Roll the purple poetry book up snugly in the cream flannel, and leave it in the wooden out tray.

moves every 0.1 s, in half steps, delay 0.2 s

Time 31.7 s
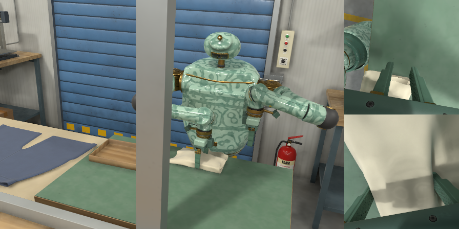C521 R541683582500600500541500591098e472622603 L588653569500600500464500407030e658617560

R500480500
R498456496
R497434492e498450499
R493414486
R486406482
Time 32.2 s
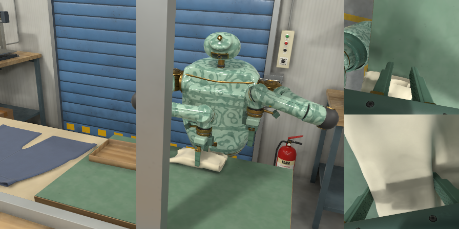C521 R541677581500600500541500591098e471616603 L588653569500600500464500407030e658617560

R469416481
R451432480500498500500
R428452482
R411468483500498500500
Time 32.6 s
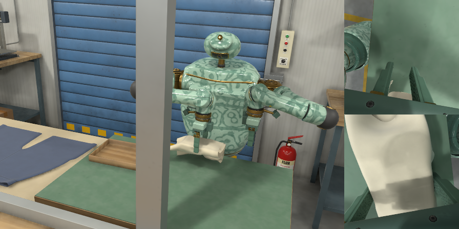C521 R536659577500600500541500591098e467604606 L589653569500600500464500407030e658616560

R403480484500496500500
R401488485
R400494484499498502500
R400498484499496502500
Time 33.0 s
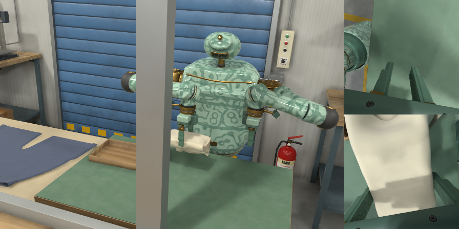C521 R516653573501600500538500592098e454600616 L588653569500600500464500407030e658617560

R400498484
R400498484502496501500
R400498484
R400498484500498500500
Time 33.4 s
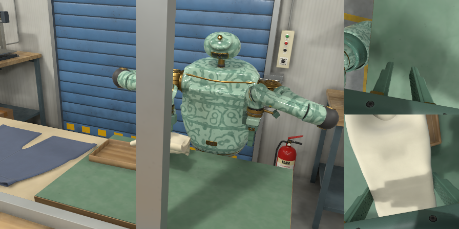C521 R494653570500600500536500593098e445600626 L588653569500600500464500407030e658617560

R400496484499496502500
R401496482499496502500
R405498483
R414498486500498500500
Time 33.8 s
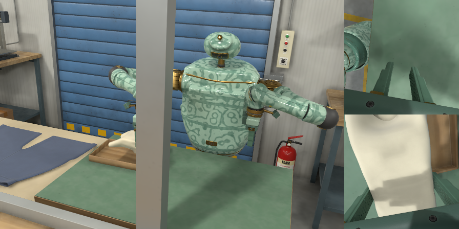C521 R472653566500600500533500594098e441599633 L588653569500600500464500407030e658616560

R435498489
R460496494
R483496498
R497496500499500502500
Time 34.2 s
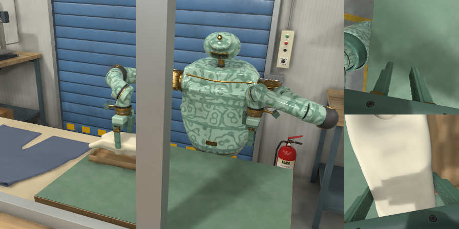C521 R455653563501600500532500595098e440600635 L588653569500600500464500407030e658616560

hold
hold
hold
hold
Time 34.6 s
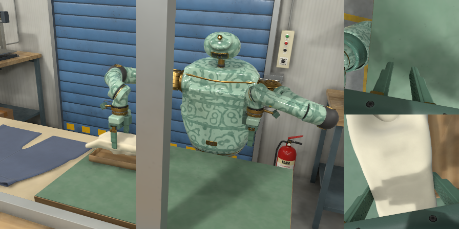C521 R454653563500600500532500595098e440599635 L588653569500600500464500407030e658616560

hold
hold
hold
hold
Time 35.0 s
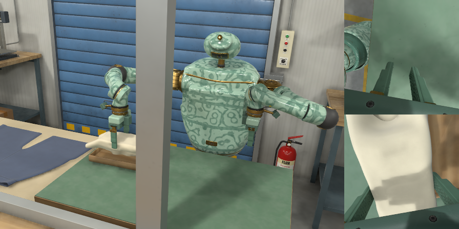C521 R454653563500600500532500595098e440599635 L588653569500600500464500407030e658616560

R503506503
R505518510
R507532522
R511542536
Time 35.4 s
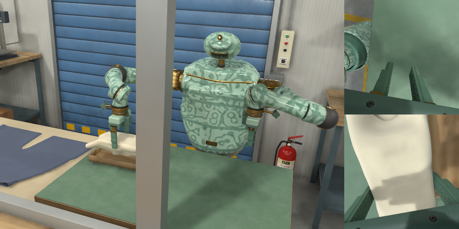C521 R454654563500600500532500595098e439601635 L588653569500600500464500407030e658616560

R516544554
R521542567
R523542571
R521546569
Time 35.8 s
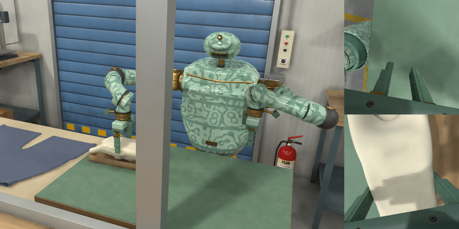C521 R457664572500600499532501595098e435606644 L588653569500600500464500407030e658616560

R519548560
R516548549
R510542531
R505534515
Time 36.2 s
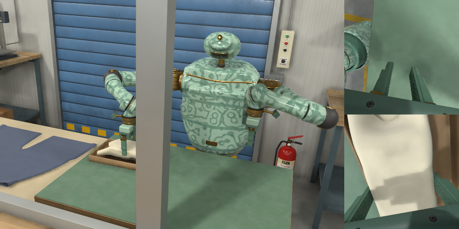C521 R461674586500600499532501595098e431611653 L588653569500600500464500407030e658617560

R503522508
R502510504
R500508503
hold
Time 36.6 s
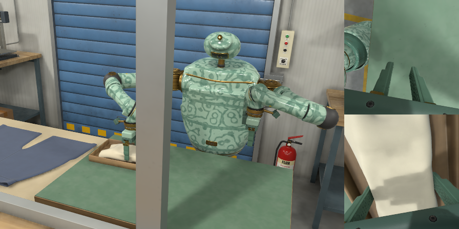C521 R462680589500600498532502595098e431614655 L588652569500600500464500407030e658616560

R500500500
hold
hold
R502500501500500500512
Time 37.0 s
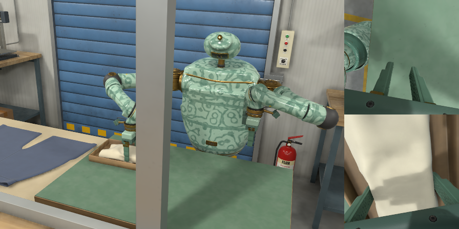C521 R462681589500600500532500595098e431614654 L588653569500600500464500407030e658616560

hold
hold
R500500500
R500498500
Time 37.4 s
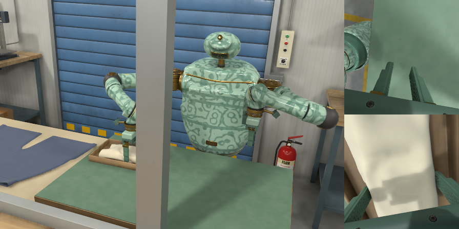C521 R462681589500600500532501595110e431614654 L588653569500600500464500407030e658616560

R500490500
R500480500
R499462502
R495442503e499470507
R488424505
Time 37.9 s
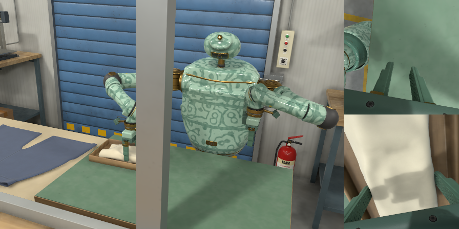C521 R462679589500600500532500595110e431612655 L588653569500600500464500407030e658616560

R481414507
R476412509
R476414509
R481432507
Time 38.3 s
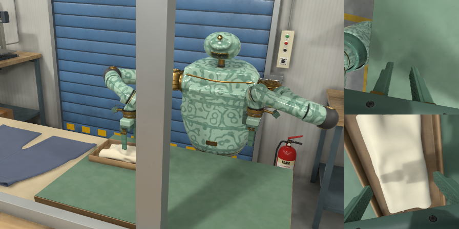C521 R459662590500600499532501595110e431605658 L588653569500600500464500407030e658617560

R488458505
R493482502
R497494500
hold
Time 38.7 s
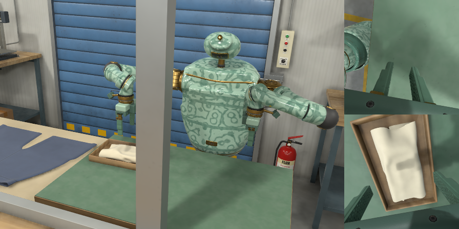C521 R455649591500600499532501595110e431601660 L588653569500600500464500407030e658617560

hold
hold
hold
hold
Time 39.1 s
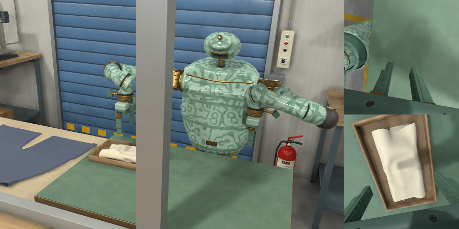C521 R455649591500600500532501595110e431601660 L588653569500600500464500407030e658617560

R500500500
hold
hold
hold
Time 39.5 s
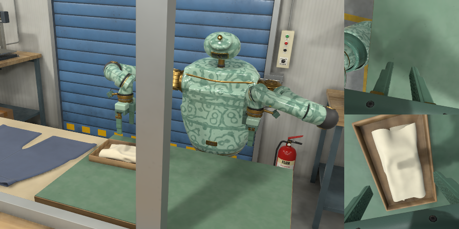C521 R455649591500600500532500595110e431601660 L588653569500600500464500407030e658617560

done
